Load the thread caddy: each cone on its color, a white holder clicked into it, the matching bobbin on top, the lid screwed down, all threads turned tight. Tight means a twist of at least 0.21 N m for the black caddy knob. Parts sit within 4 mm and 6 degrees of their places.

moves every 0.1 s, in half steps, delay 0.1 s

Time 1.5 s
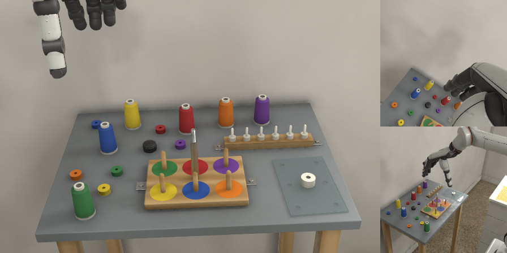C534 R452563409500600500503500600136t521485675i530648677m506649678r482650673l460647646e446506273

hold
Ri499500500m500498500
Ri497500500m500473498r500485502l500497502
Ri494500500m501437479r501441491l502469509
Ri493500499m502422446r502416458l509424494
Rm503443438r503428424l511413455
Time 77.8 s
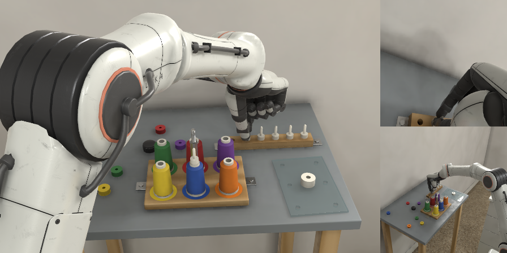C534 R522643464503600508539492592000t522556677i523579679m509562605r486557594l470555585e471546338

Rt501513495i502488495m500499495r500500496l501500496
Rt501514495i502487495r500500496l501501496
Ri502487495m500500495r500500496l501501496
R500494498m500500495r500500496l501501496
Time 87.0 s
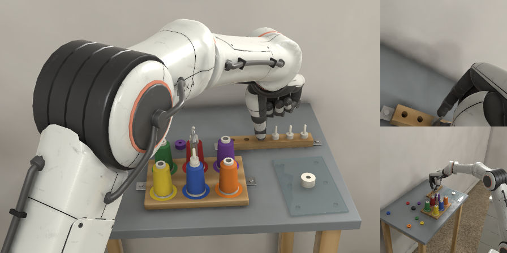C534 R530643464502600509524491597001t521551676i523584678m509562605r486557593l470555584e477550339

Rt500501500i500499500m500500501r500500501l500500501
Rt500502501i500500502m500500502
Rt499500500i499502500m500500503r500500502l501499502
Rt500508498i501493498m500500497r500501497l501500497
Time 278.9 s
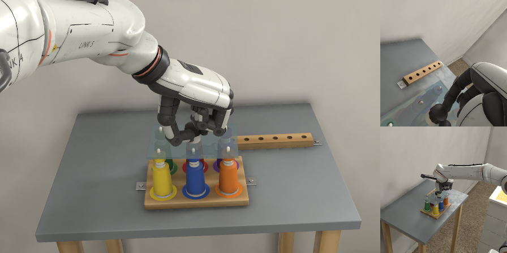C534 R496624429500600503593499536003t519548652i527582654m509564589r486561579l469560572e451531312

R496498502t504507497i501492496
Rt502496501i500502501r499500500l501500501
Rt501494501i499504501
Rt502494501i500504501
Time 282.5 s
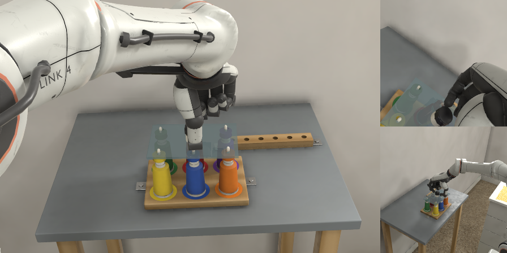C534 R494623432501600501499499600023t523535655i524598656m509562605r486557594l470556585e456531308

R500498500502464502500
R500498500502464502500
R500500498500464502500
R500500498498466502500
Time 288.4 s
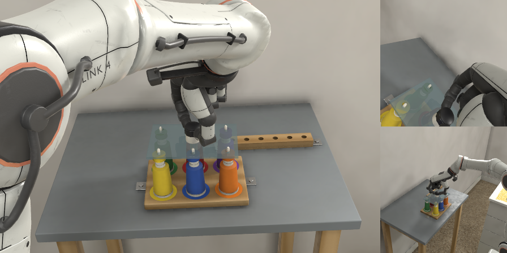C534 R493623433499600502466498594011t518544654i527587656m509564589r486561579l469560572e462533314

hold
hold
Rt508511496i500490495
Rt499500500i500499500
Rt500499500i500501500
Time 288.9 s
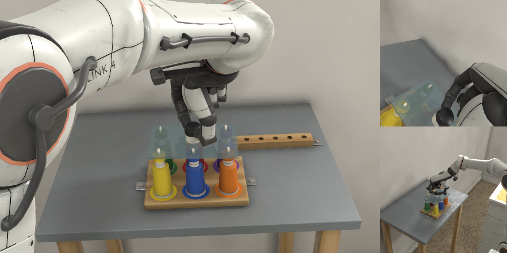C534 R493623433498600501466498594011t518543654i527588656m509564589r486561579l469560572e462533315

Rt501499500i500501500
Rt502498500i500502500
Rt501498500i500502500
Rt502491501i498510500m500498506r500500504l501498504
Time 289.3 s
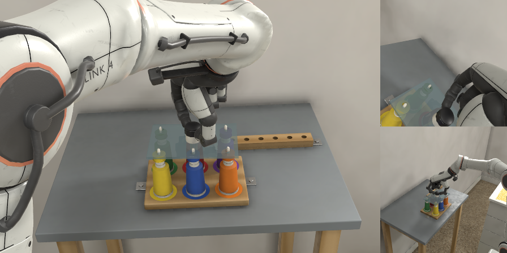C534 R493623433499600501467498594015t517541654i527590657m509564589r486561579l469560572e462533315

Rt502486507i496517505m500497510r500498505l500498504
Rt501490507i495514506m500498512r500497510l501497508
Rt502495505i497506505m500500509l500499505
Rm499501507r500500505l501500505
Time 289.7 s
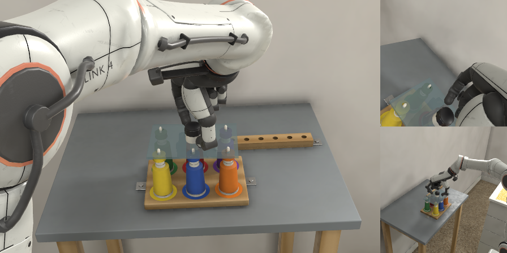C534 R493623433498600501468498595034t519528660i523606662m509561600r486558587l469557578e462533314

Ri500498500r500500503l501500502
R500490498t501500500r500500503l501500502
R500472498t501500500m500500501l500500502
R500458496r500499502l500500502
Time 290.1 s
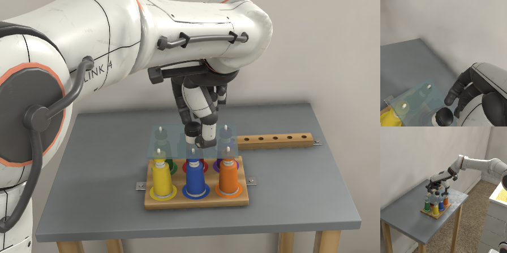C534 R493622433498600501468498595034t521528661i522605662m508562605r486558592l470557582e462533314

R498450494l500499502
R493444480
R486436459l501499501
R483434445
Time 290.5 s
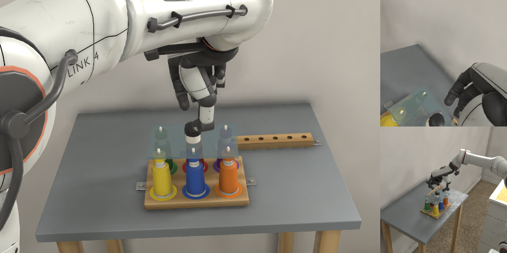C534 R492611430499600502468498595033t522528661i522605662m509562605r486557593l469556584e460532311

R479434441
R481442445
R485452453
R490466465
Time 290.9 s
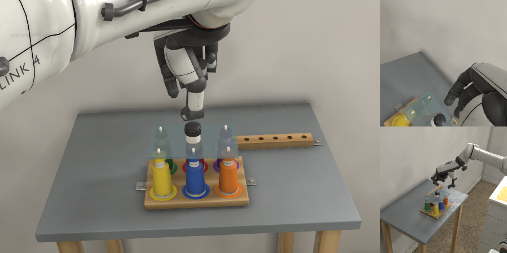C534 R488598418499600502468497595033t522528661i522605662m509562605r486557594l470555584e453529299

R493476478
R497486486
R498494494
hold
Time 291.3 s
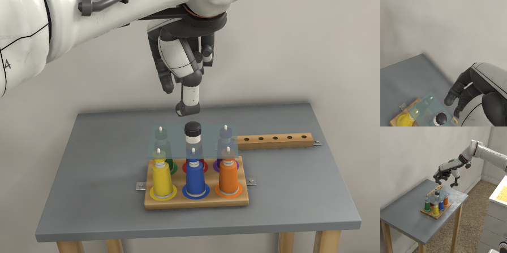C534 R487593414499600502468498595033t522528661i522605662m509562605r486557594l470555584e451528294

hold
R500498500
hold
hold
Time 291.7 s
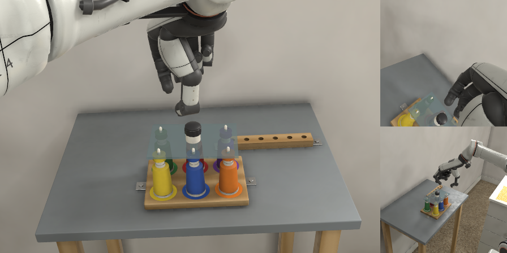C534 R487593414498600501468498595033t522528661i522605662m509562605r486557594l470555584e451528294

hold
hold
hold
hold
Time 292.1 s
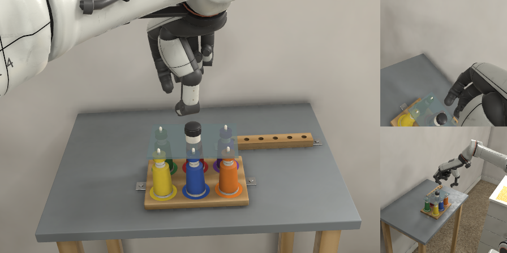C534 R487593414498600501468498595033t522528661i522605662m509562605r486557594l470555584e451528294

hold
hold
hold
hold
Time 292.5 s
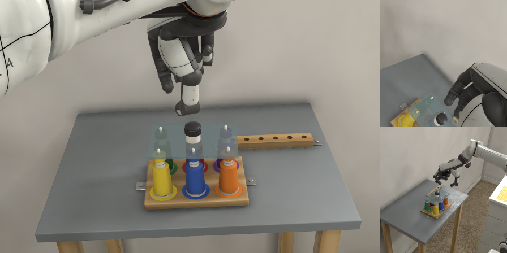C534 R487593414498600501468498595033t522528661i522605662m509562605r486557594l470555584e451528294

done
